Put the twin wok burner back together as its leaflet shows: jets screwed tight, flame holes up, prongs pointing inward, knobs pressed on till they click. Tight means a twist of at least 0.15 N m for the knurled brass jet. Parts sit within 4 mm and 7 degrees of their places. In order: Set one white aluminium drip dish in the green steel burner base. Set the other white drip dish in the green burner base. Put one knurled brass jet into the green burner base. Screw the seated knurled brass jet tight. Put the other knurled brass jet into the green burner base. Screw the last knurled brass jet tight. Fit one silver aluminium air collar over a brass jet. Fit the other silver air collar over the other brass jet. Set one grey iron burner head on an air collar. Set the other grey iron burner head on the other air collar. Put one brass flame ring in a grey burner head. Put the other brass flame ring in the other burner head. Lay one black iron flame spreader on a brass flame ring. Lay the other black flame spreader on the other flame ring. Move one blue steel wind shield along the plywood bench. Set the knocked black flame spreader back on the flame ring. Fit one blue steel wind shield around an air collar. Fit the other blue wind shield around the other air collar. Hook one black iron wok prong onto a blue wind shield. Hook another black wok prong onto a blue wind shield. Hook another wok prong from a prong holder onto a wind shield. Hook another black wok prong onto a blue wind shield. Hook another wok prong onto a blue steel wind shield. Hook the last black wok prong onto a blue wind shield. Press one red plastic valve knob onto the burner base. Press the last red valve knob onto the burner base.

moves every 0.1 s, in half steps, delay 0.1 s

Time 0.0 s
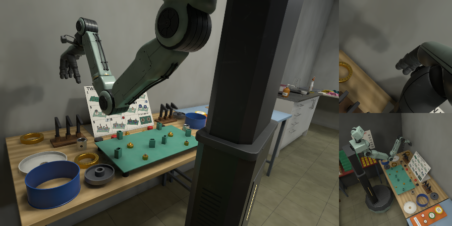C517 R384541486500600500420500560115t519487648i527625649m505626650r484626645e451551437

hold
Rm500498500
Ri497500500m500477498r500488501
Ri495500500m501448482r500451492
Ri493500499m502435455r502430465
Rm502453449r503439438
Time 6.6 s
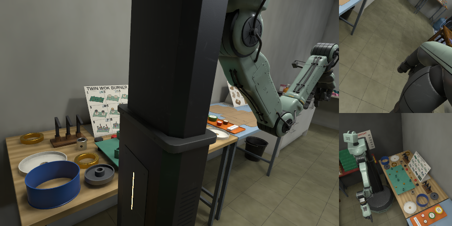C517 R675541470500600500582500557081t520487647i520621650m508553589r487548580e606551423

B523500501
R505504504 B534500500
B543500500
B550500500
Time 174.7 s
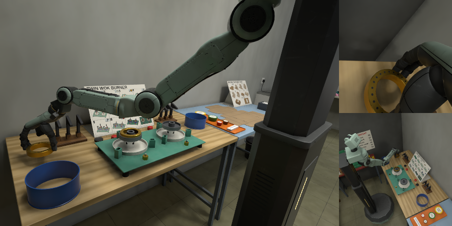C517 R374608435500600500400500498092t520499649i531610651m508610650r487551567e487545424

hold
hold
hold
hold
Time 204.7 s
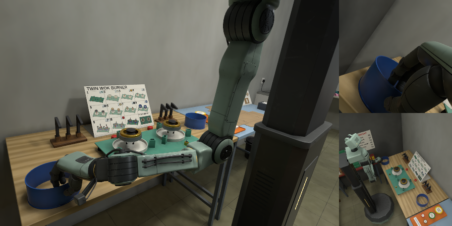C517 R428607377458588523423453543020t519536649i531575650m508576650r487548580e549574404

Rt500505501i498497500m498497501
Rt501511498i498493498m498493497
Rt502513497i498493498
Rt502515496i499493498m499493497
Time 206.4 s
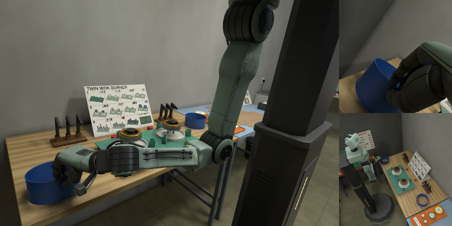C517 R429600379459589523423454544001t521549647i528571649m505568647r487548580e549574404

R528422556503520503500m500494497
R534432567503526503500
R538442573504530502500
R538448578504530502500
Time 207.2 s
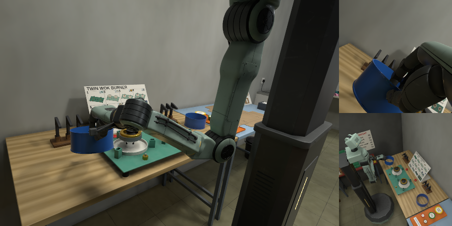C517 R445574410470588537446452569002t521550647i528572649m505569648r487548580e552574406

R544466584506534502500
R543470586506534501500
R543478588506534501500
R543486588506534502500
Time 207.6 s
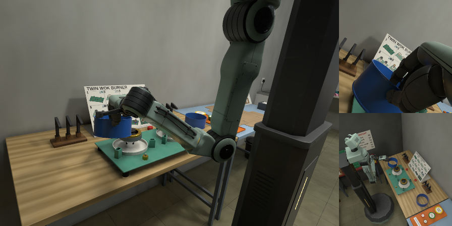C517 R455568429480587545465450579002t521550647i528572649m505569648r487548580e552574407

R539510580504532500500
R533542569505526498500m501490495
R522564544505516498500
R510572517i500499500
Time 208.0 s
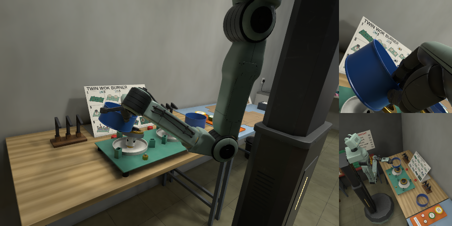C517 R463572444489586550481449584001t520551646i528568648m505575651r487548580e555574409

R503570503t503511496
R501564503500502500500t503512496i500496499m500493498
R500542504i500492497m500498500
hold
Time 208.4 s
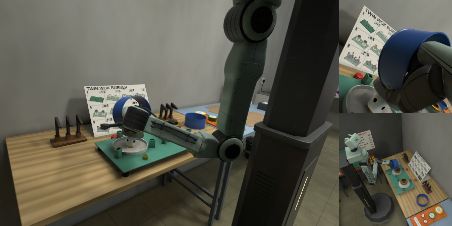C517 R463584445489585552484447583002t524548647i528572649m505568647r487548580e560574410

Rt500512496i500496499
hold
Rt500513495
hold
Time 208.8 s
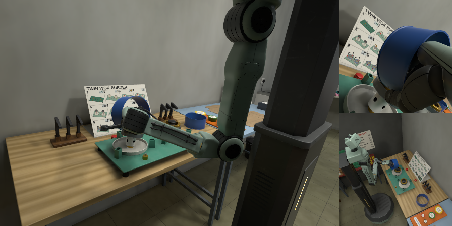C517 R463584445489585552484447583002t524548647i529571649m505568647r487548580e560574410

R499510506m500497499
R498500506i500498499
R496488505
R494480504
R494476504i500496499
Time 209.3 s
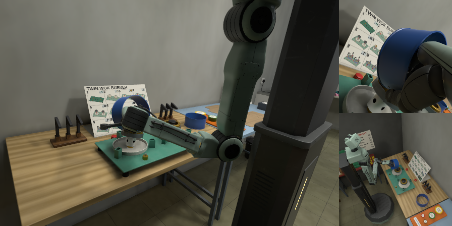C517 R463583445489585552483447583000t524551646i529572649m505568647r487548580e559574410

R491474505
R490476509
R486476512t499511496m500498499
R486474512t501514495
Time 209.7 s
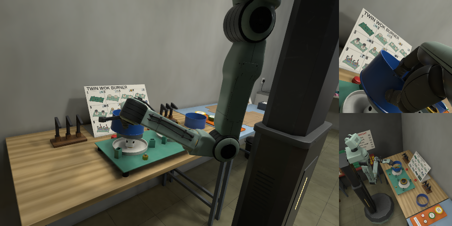C517 R461578447490586550483449584003t523549647i529574649m505569648r487548580e556574409

R490472509504500502500
R491470507
R493462506
R496458505
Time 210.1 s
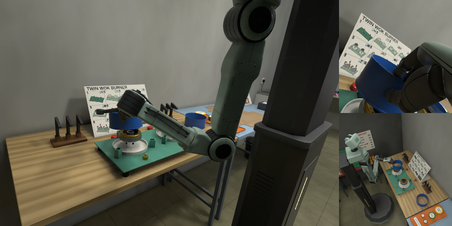C517 R459572449490586551483448584004t522550647i529574649m504571649r487548580e551574408

R497458503
R497462503
R499476502
hold
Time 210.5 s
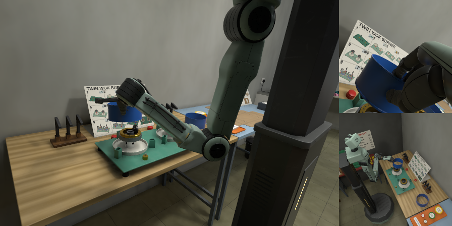C517 R458564450489586550483448584004t522550647i529574649m504571649r487548580e547574408

hold
hold
R486502483
R469504465
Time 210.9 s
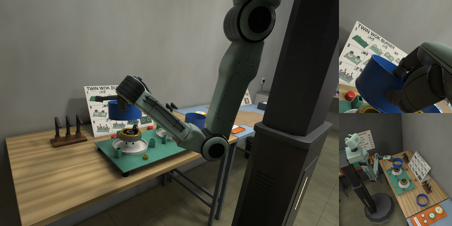C517 R458563450489586551483448584004t522550647i529574649m504571649r487548580e546574408

R453508447503500499500
R440512433
R434512426
R432512425
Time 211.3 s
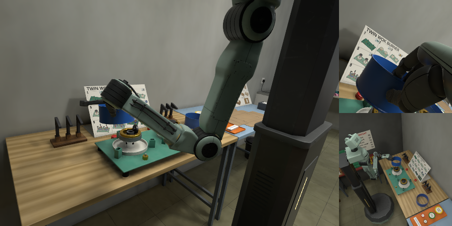C517 R448565439490585551483448584003t522550647i529574649m504571649r487548580e537572404

R432514425
R432516425
R438528427
R445542435
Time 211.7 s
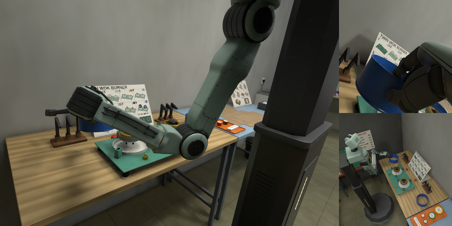C517 R432569422490585552483447583003t522550647i529574649m504571649r487548580e523567396

R458556447
R469566461
R480574472
R489580480
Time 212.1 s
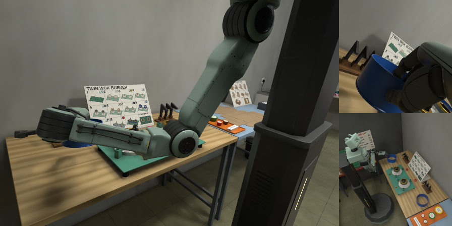C517 R422581410490585552483447583003t522550647i529574649m504571649r487548580e515563390

R494580484
R493574486
R496558489
R499542493
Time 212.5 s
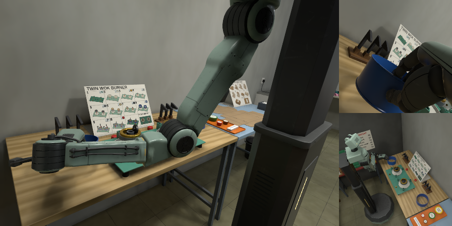C517 R420599406490585552483447583003t522550647i529574649m504571649r487548580e513562388

R500532496
R501528498
R500528500
R500526500
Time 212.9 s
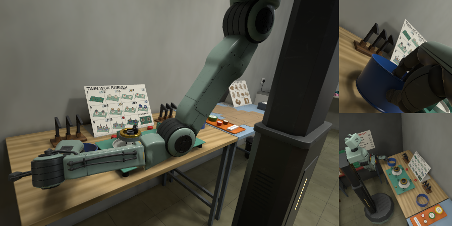C517 R420608405490585551483448584003t522550647i529574649m504571649r487548580e512561388

R502514501
Rm500496498
Rm500497499
hold
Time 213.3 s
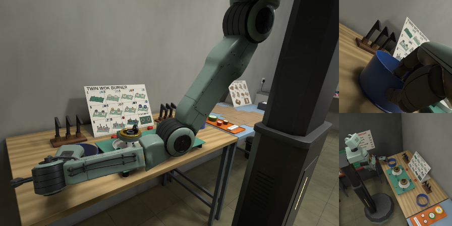C517 R420611405490585551483448583001t523552646i529573649m504571649r487548580e511561387

Rt499490502i500500501m500499500
R500500500500500500500t500492501i500500501
Rt501491502i500500499
Rt500491501i500499499m500500499
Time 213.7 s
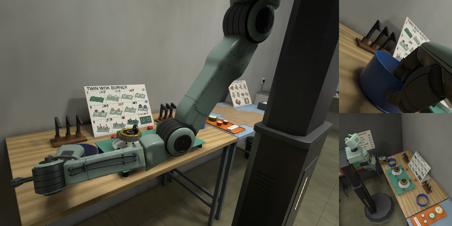C517 R420611405490585551483448584007t523546647i529574650m504571649r487548580e511561387

Rt499491501
Rt498492500
Rt498492500
Rt498492500
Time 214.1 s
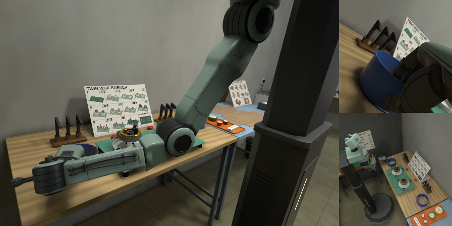C517 R420611405490585551483448584017t522536648i529573649m504571648r487548580e511561387

Rt498491500
Rt498491500
hold
hold
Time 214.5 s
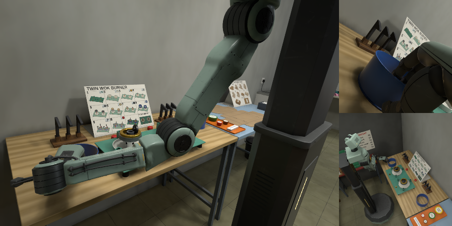C517 R420611405490585551483448584027t520526648i529573649m504571648r487548580e511561387

hold
R499488502
R498474504
R500456504
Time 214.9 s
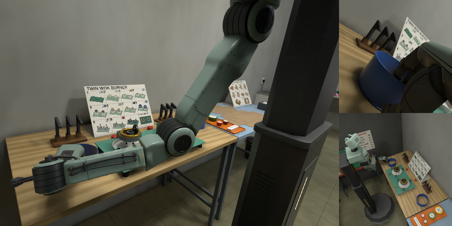C517 R420610405490585551483448584030t519523648i529573649m504571648r487548580e511561388

R501442503t500501500m500500501
R502442501
R500456500t499501500
R500476500
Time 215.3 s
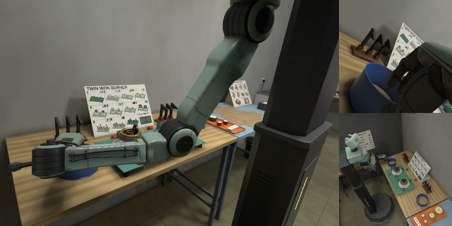C517 R420599406489585551483448584029t519523648i529573649m504571649r487548580e513562388

hold
R500500500500500500500
hold
Ri500501500
Rt500496501i500508502m501496497
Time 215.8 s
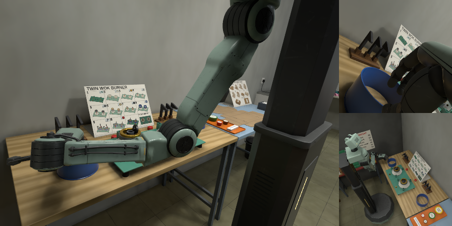C517 R420596406490585551483448584029t518524648i529573649m504571649r487548580e513562388

Rt500485502i497524504m502485482
Rt501477502i494539503m503480461
Rt501469498i492541498m503486450
Ri493524496m502497460
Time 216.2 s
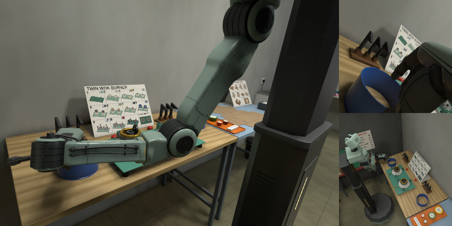C517 R420596406490585551483448584054t519505651i525605654m507552620r487548580e513562388

Rt501486497i496513496
hold
hold
hold
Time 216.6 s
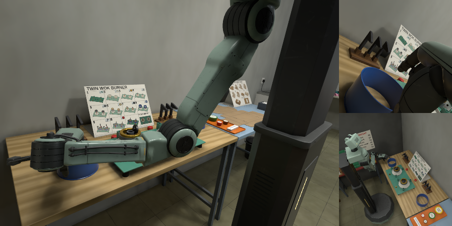C517 R420596406490585551483448584082t520487647i520624649m508553590r487548580e513562388

hold
R504486521496496505500t500506501i500498500
R504472545492492509500t499510501i499495501
R510474568488488512500t499512501i499492501
R513484580485484515500t500511500i500491501
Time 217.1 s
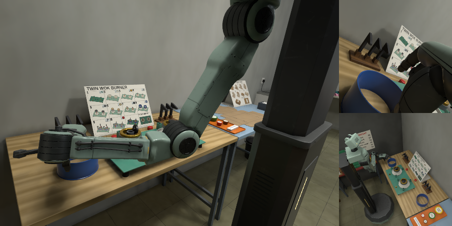C517 R420593410485587548482450585076t520492648i520622649m508553590r487548580e517565392

R517488588481482518500t500511500i500490500
R519486591481480520500t500511500i500490500
R526486592481480520500t500511500i500490500
R531486590481480518500t500507500i500489500
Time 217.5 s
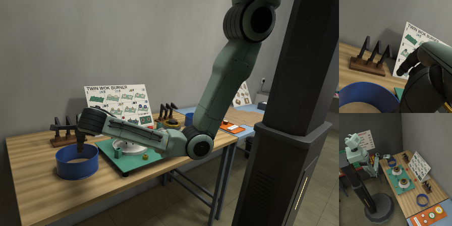C517 R422590429469590532476460589056t520506649i519610650m508553590r487548580e533571404

R535488580481482518500t500504500i500489500
R537488570481482518500t500503500i500495500
R540490563482484516500t500503500i500496500
R543490556483486514500t500503500i500496500r500500499
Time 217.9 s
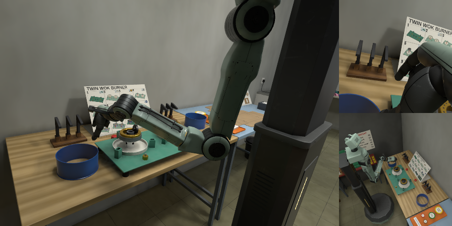C517 R429587446454588512467471590042t520513649i519597650m508553590r487548580e551574410

R546492550482486512500t500499500i500499500r500501500
R547492547482486512500t500501500i500499500
R548490540484486511500i500501500
R550492537484486511500
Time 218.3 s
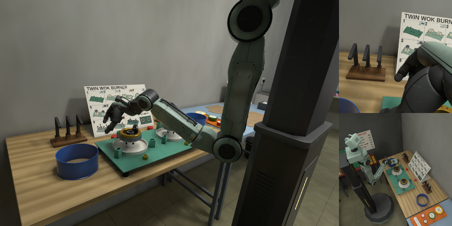C517 R439585457445584493458480589040t520515649i519595650m508553590r487549580e562574408

R552494536483488508500
R554492532483488508500
R553494527483488508500
R555494528483488508500
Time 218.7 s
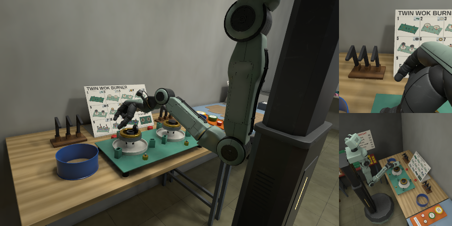C517 R450582464441578477450488586039t520516649i519595650m508553590r487549580e565574403

R556492526483486508500
R557492525483486508500
R557494525482486505500
R556494522483488504500
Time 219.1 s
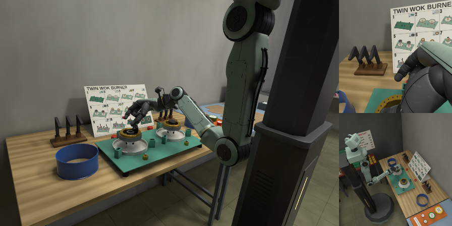C517 R463580469439570462443495582039t520516649i519595650m508553590r487549580e563574401

R536496513490492502500
R511500505
R498502499498498499500
R498500499
